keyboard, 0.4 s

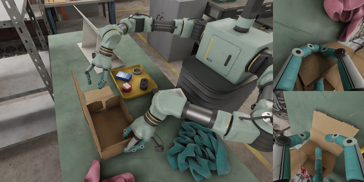R -183 524 573, -33 85 -42, 92 39 7, 41, tips 0 -31 147, 19 16 145, -27 16 147. L -19 574 268, -54 79 -30, -32 -52 -79, 3, tips 0 6 146, 6 -2 145, -14 -7 145. Base. Camera 1460, 2 71 71, 100 -3 0

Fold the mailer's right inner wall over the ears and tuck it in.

R> a7 f26 w16 i1 j1 z4 index 6 -1 2 L> w1 z16
